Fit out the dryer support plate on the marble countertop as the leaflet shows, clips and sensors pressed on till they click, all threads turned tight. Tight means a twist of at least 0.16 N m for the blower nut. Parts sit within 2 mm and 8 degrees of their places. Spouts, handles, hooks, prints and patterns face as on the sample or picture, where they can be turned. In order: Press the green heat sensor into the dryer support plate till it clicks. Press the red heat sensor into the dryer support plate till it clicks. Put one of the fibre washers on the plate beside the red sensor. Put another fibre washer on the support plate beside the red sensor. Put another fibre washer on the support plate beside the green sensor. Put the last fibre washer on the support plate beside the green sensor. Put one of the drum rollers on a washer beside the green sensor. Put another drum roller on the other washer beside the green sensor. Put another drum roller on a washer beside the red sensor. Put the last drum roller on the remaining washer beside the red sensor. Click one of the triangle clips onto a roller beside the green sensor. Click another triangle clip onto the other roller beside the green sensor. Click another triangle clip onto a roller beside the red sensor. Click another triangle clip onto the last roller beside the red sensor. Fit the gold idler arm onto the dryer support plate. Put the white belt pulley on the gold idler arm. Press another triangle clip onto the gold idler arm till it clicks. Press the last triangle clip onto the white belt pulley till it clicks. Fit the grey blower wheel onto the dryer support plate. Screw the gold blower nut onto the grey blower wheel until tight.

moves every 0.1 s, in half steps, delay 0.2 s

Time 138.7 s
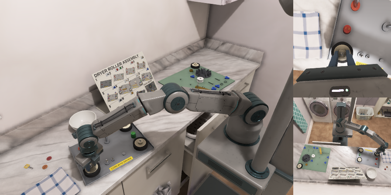C537 R434698383484598512558500581025e524617402

hold
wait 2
R501478503
R507456510
R525448538502502501500
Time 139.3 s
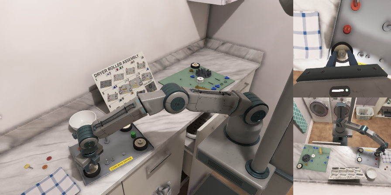C537 R434699383484598511558500581034e524617402

R545458569504506502500e534408546
R559476593504508502500e540402556
R564490600504508502500
R568498602504510502500
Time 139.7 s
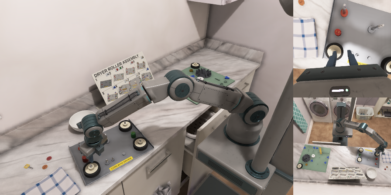C537 R439690392483598514560499580034e528606407

R568500602504510502500
R567500603504510502500
R565500603505508503500
R565500603505508503500
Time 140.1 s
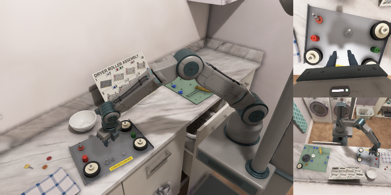C537 R453689413482597517565499576034e537589416

R566500601504508502500
R567500603504510502500
R566500601504510502500
R566500601505510503500
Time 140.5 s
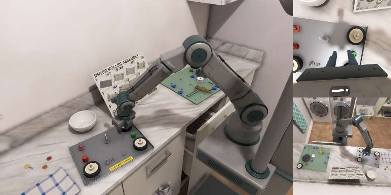C537 R466689433481596521570498572034e546579423

R564500600505510503503
R566500601504508502500
R566500601504508502500
R565500603504510502500
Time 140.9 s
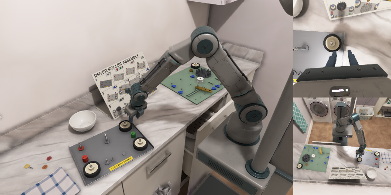C537 R479689454481595525575497567037e553573429

R564500600505510503500
R564500600505508503500
R566500601504508502500
R565500603504510502500
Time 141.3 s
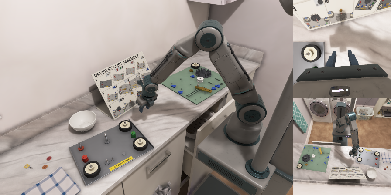C537 R493689475481594529579496562037e559570435

R566500601505510503500
R567500599505508503500
R566500601504508502500
R565500603504510502500
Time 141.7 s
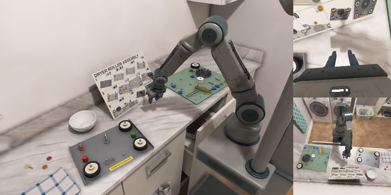C537 R506689496482592534582496557037e564568443

R563500602505510503500e529504553
R564500600505510503500e530506554
R566500601505508503500
R565500603505508503500
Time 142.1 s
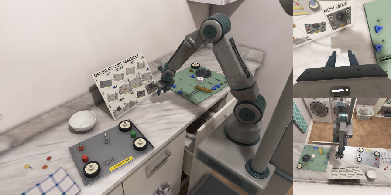C537 R519689516482591537586496551037e570568453

R564500600504510502500
R564500600503510503500
R565500603505508504500
R565498603505508503500
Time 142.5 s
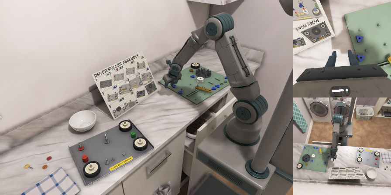C537 R533689537483590541589496545037e576570464

R564498600505510503500
R564500600505510503500
R565500603505508503500
R565500603505508503500
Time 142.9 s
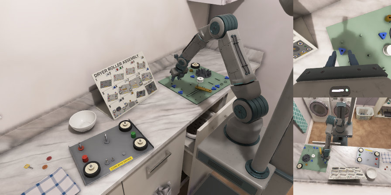C537 R546689558484588545592497539037e585574476

R564500600504510502500
R564500600504510502500
R563500602505508503500
R565500603505508504500
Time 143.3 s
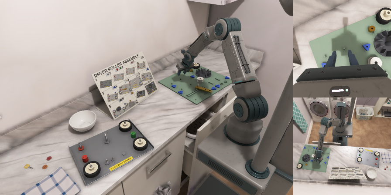C537 R559690578486586548594497533037e594580487

R564500600505508504500
R563500602505510503500
R563500602505510503500e542564548
R563500602505508503500e543572546
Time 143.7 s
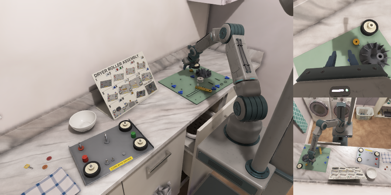C537 R573690599487585552596498528037e604590498

R566500601505508503500e538580546
R562500601505508503500
R558500599505508503500
R549508580505508503500
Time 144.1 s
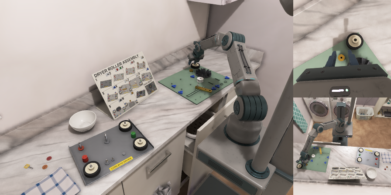C537 R585690617488583554598499522037e613605508

R536514556
R515514529
R504512511
hold
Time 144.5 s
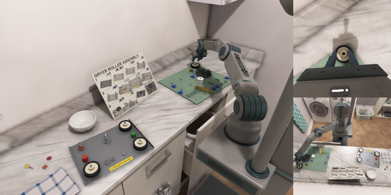C537 R596692634490582557599500517037e614624515

R500502500
R500500500
hold
hold
